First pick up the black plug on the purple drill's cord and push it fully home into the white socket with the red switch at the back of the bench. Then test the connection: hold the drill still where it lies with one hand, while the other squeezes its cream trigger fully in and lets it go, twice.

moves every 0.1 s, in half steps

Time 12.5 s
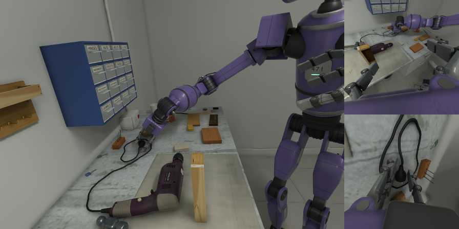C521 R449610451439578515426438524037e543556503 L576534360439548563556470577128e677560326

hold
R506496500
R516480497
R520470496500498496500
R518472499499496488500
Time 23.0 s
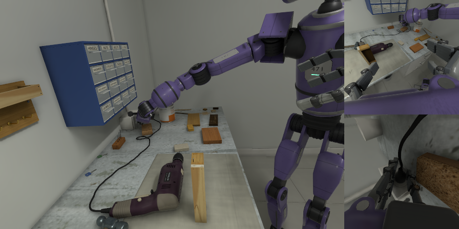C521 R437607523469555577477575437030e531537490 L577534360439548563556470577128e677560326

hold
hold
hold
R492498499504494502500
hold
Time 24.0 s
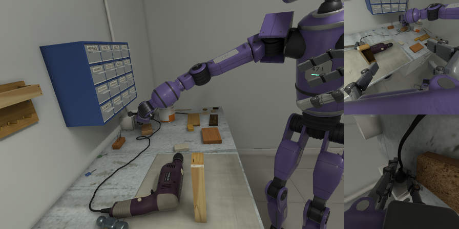C521 R437607523468555577477575438030e531538489 L577534360439548563556470577128e677560326

hold
R486498501
hold
hold
R492498501500494502500
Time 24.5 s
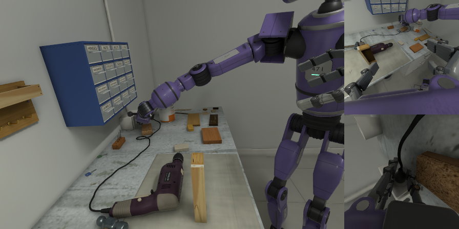C521 R437607523468555577476575438030e531538488 L577534360439548563556470577128e677560326

R498498500498494500510
R500498500498496500500
R498498498498498500500
hold
hold
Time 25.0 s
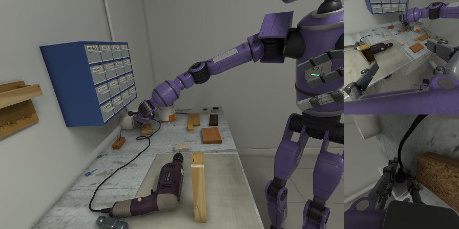C521 R437607523467556576477574436030e531536493 L576534360439548563556470577128e677560326

hold
hold
hold
hold
hold
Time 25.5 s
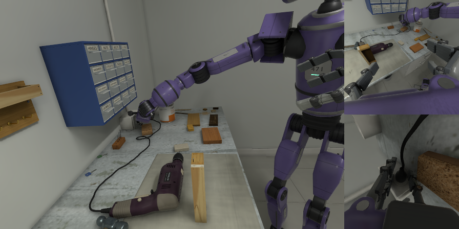C521 R436606523467556576477573436040e531536493 L576534360439548563556470577128e677560326

hold
R500502502488500501500
R502500502476498504500
R504500502473496510500
R506500500469496514500
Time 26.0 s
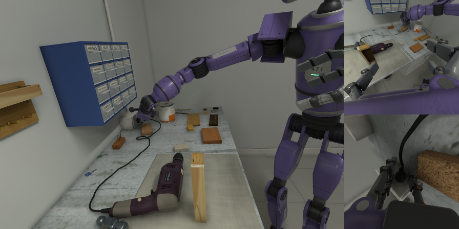C521 R437607523462565565475561424040e532531504 L576534360439548563556470577128e677560326

R506498498469496514500
R506496498469494516500
R506498498469494516500
R506498500469494516500
R506500502471494516500
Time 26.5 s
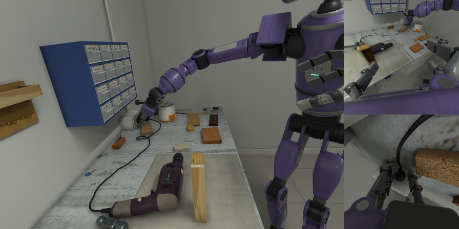C521 R439606522448574542472532409040e539521524 L576534360439548563556470577128e677560326

R504500502475496514500
R502500500485498507500
hold
hold
R500500500500500500460
hold
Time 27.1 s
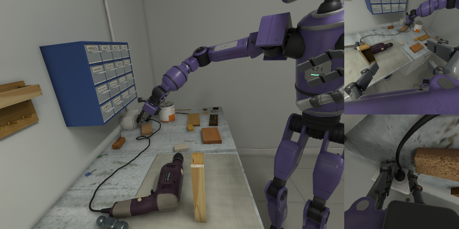C521 R439606522443575534472522406040e542518530 L576534360439548563556470577128e677560326

R500500502
hold
hold
hold
hold
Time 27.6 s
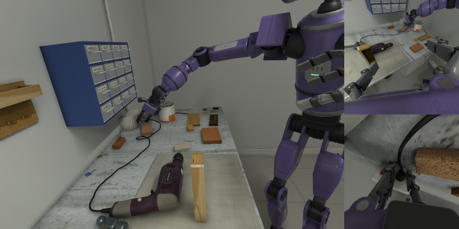C521 R439606522444575534472522406028e542518530 L576534360439548563556470577128e677560326

hold
R498502500
R496502500
R492502501
R488502501
R484502501
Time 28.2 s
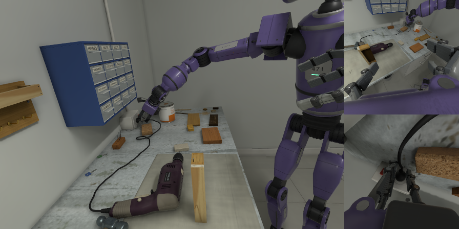C521 R439606523444575535472522407028e541519529 L577534360439548563556470577128e677560326

R482502503
R476502504
R472504504
R472504504
R472504504
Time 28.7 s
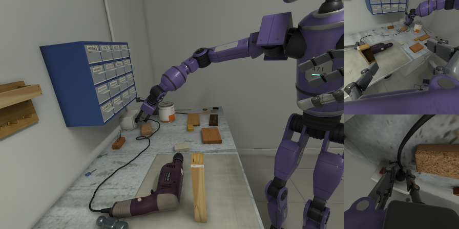C521 R437605523445576535472522407028e540520527 L577534360438548563556470577128e677560326

R474504504
hold
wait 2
R484504501
R494504500
R500504500
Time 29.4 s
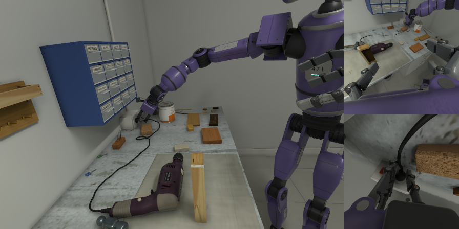C521 R437606523444575535472522407028e541519528 L576534360439548563556470577128e677560326

R504504500
R506504500
hold
hold
R506504500500500498514
hold
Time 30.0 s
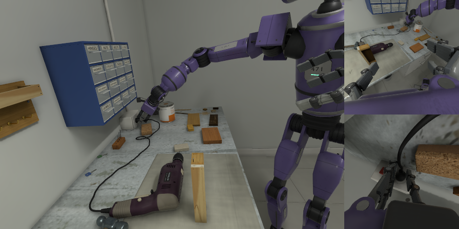C521 R437606523443575534472521406028e541519529 L576534360439548563556470577128e677560326

hold
hold
hold
hold
hold
hold
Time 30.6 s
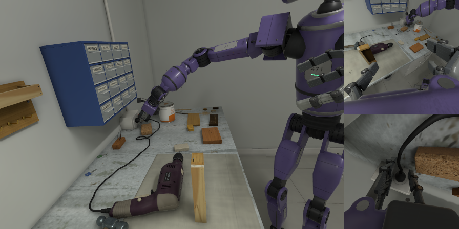C521 R438606523444575534472522406042e541519529 L576534360439548563556470577128e677560326

R512492499
R528484500
R544474499
R557470490
R562466477
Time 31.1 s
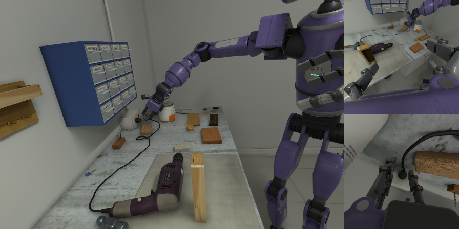C521 R447601522443575534472522406042e545510535 L576534360439548563556470577128e677560326

R564470465498504496500
R557480460491510493500
R549490456485514489500
R541498455479518488500
R536502451477522486500
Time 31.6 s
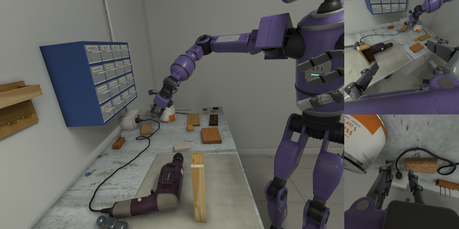C521 R462596511451582531464514408042e547502538 L576534360439548563556470577128e677560326

R534502449477522484500
R534502449477522484500 L496500500
R534500445477522486500e491496489 L480502500498496498500
R534496441477522486500e491496489 L462504499494490496500
R531492439477522486500 L440508499492484495500
